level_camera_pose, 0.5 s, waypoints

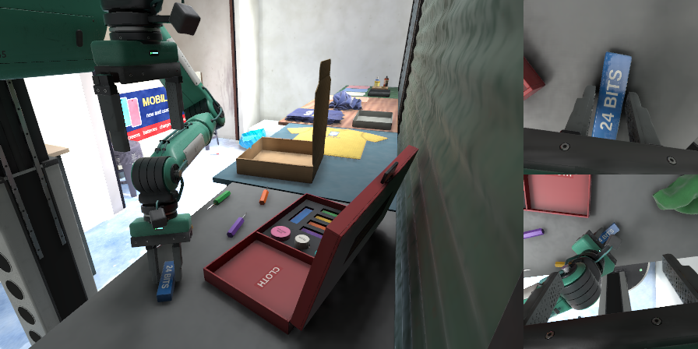R -164 112 420, 0 100 0, -36 0 -93, 110. L -198 426 463, 5 96 -28, -99 1 -14, 34. Base. Camera 448, 0 40 92, 100 1 0
R459528355500600500464500407110 L451607366505596472401501486034 B500500500

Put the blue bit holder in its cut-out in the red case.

L451603366505596472401501487016
